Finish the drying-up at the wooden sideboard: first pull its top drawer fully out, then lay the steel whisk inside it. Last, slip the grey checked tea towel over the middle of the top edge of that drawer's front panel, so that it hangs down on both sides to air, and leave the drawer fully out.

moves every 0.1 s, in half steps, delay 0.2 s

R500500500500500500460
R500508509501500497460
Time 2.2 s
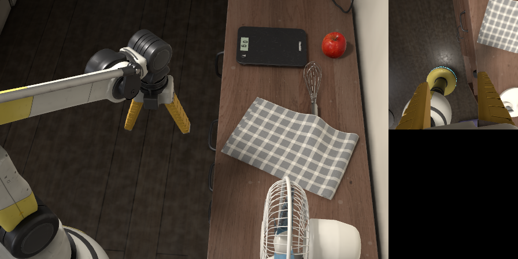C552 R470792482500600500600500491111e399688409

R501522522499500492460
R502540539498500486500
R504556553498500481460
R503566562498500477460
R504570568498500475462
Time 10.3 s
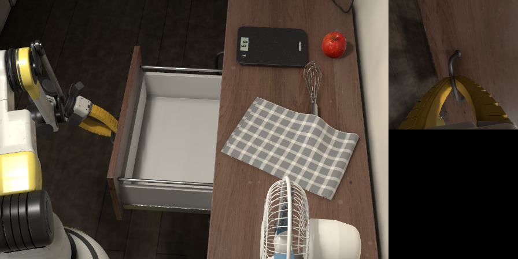C552 R428883553577563493563422494006e387761502

R500500500500500500500
hold
hold
hold
hold
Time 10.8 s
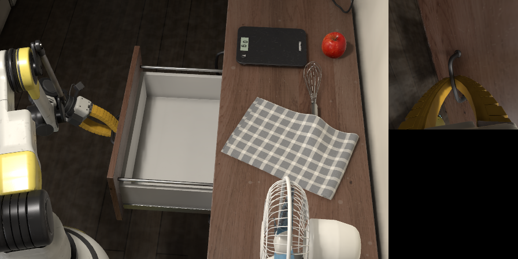C552 R429884553577563493563422494006e387762503

hold
R500500500
hold
hold
hold
R500500500
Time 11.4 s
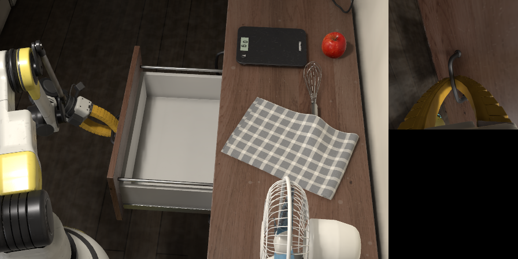C552 R429884552577563493563422494005e387762503

hold
hold
hold
hold
R496496500500500500526
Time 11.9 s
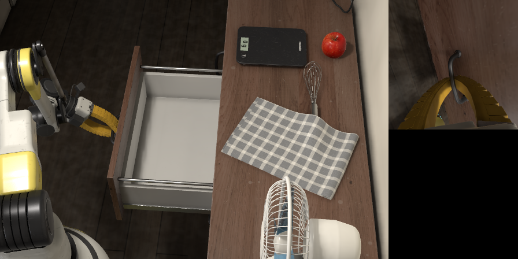C552 R430884552577563493563422494003e388762503

hold
hold
hold
hold
hold
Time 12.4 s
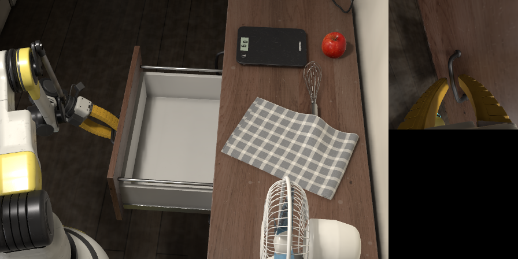C552 R429884552577563493563422494033e387762503

R494494501
R477482503
R463466505501498502500
R459450505502498505500
R467436504504498509500
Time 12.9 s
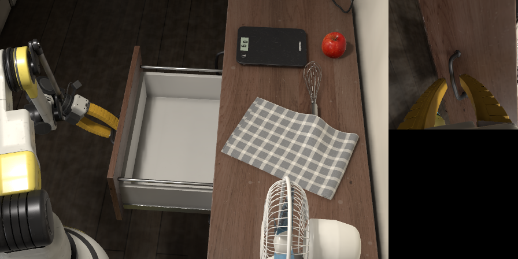C552 R425880553577563493563423494033e385758501

R477420503507498516500
R490406502510496524500
R502400499512494527500
R508398499513494529500
R519396498514494531500
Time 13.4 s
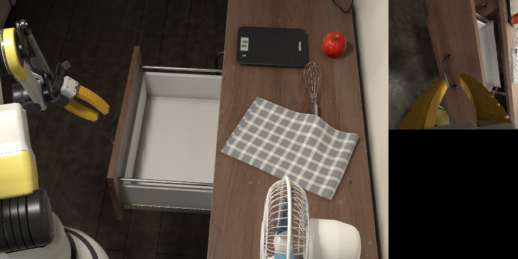C552 R419858554565576500575435492033e388732491

R533402496513494529507
R554414494511494526500
R573428492512496523500
R591448488510496518500
R600468489507496512500
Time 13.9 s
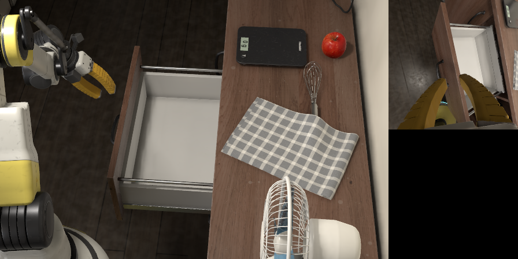C552 R430834553544589511590457490037e402707469

R606482488506498508500
R607490486505498507500
R605494487502498505500
R605494487502500504500
R605492487503500503500
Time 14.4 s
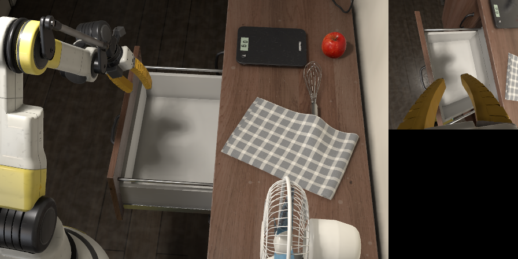C552 R458829549534593516594467490041e415703461

R603492485504498505500
R604494487502498505500
R608494488502500505500
R607494486502500505500
R605492485503500503500
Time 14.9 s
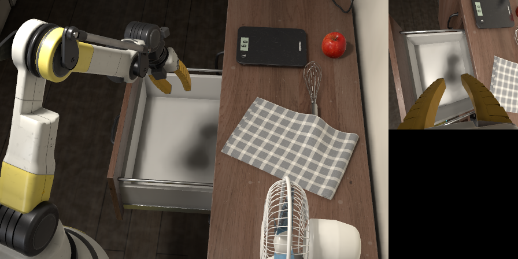C552 R486827546529594518596473490041e427704459

R605492487503498503500
R605492487504498505500
R607494486502500505500
R605494487502500505500
R605494487504500505500
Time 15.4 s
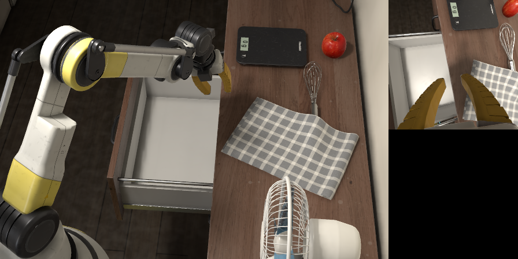C552 R514825543523595521597478491041e440709458

R607492486504500505500
R605492487503498503500
R605494487503498503500
R605494487504500505500
R604496487502500505500
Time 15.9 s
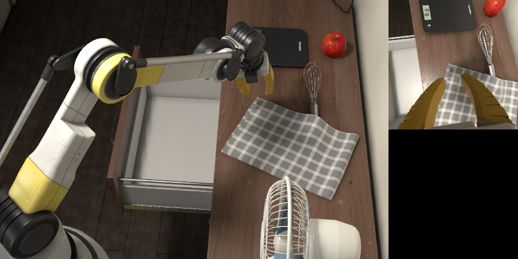C552 R543823540518596523598484492041e455720458

R606504488502500504500
R603514490503500501500
R591524493
R575528496502500499500
R552526499
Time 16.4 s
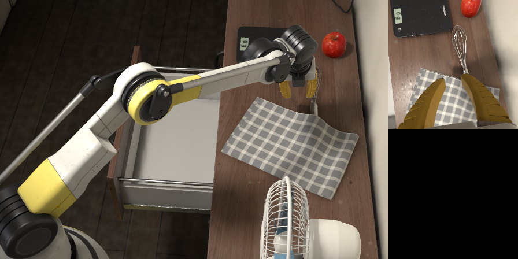C552 R570825537513596524599488492041e471740460

R534518498
R515508500
R503502501
hold
hold
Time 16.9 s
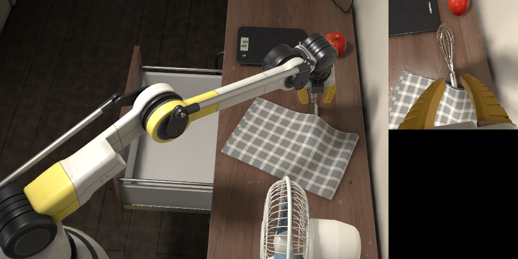C552 R578829536513596525599488492041e476752461

R502514504
R502528505
R504536505
R504540505
R504540505500502500500
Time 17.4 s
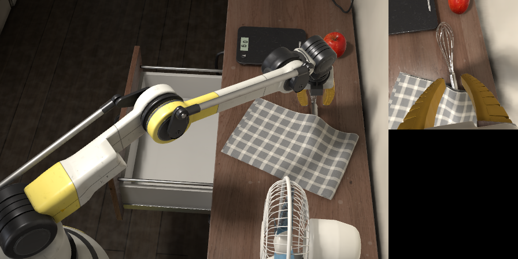C552 R578834537514596525599488492041e477755461

R503540507
R502534505
R503528503
R503516501
hold
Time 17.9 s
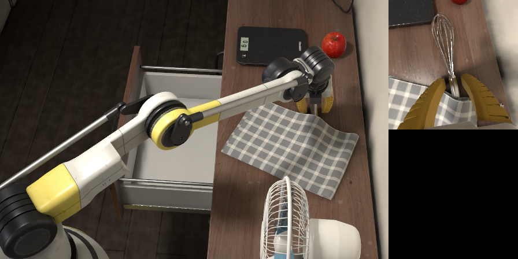C552 R579843539514596525599488491041e478762463

hold
R500500500500500500469
hold
hold
hold
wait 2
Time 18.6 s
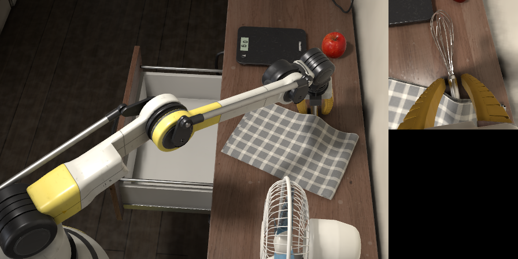C552 R579844539514596525599488491027e479763463

R500502500
hold
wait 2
R500498509505500498500
R499492518511498495500
R498486531516494493500
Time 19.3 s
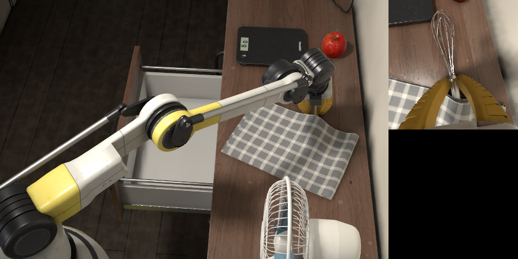C552 R579844539514596525599488491017e478762463

R495484544518490490500
R494488557514486487500
R494492566507484486500
R496494570504486485500
R494492566503488486500
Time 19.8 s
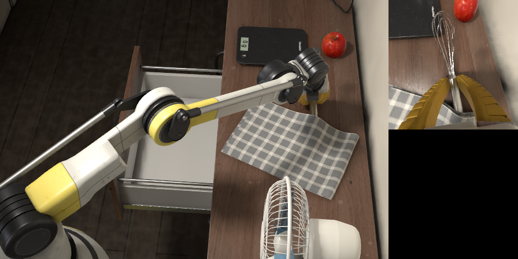C552 R578841550519590538598480497017e476760465

R482478549499494492500
R469466533497498497500
R468464516496500502500
R472472506496500506500
R486484502
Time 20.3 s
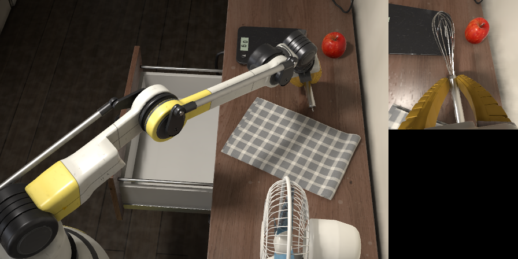C552 R573835563523589539596473504017e472759470

hold
hold
hold
hold
R481496495
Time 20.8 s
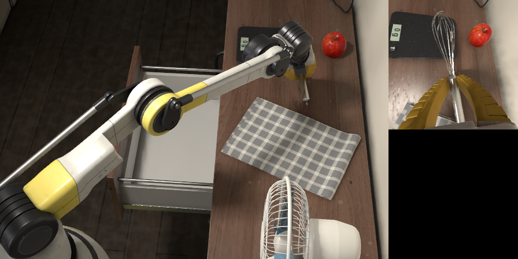C552 R570833564521590538597476505017e472758470

R459494492499502503500
R434490485498504505500
R418488483497504508500
R404486481497504508500
R398484481495504509500
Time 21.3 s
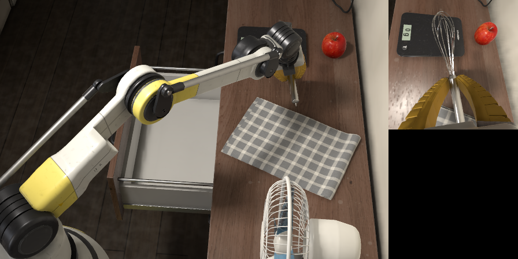C552 R558831561520591537598478502017e465741468

R393488481495504509500
R395492480496504511500
R395494479496504511500
R395498480496504511500
R393502481495504509500
